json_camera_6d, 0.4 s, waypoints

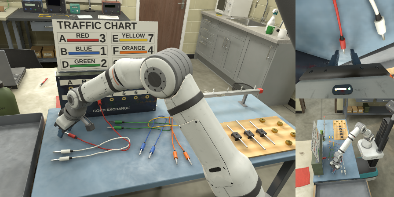R -340 134 864, -49 62 62, -43 45 -79, 36. Base. Camera 1464, 8 -85 -52
{"arm": {"position": [-0.340, 0.134, 0.864], "rotation": [0.762, 0.646, -0.050, -0.430, 0.446, -0.785], "gripper": 0.036}, "base": [0.000, 0.000, 0.000]}

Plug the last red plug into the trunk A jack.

{"arm": {"position": [-0.324, 0.139, 0.859], "rotation": [0.761, 0.646, -0.049, -0.430, 0.446, -0.785], "gripper": 0.036}, "base": [0.000, 0.000, 0.000]}
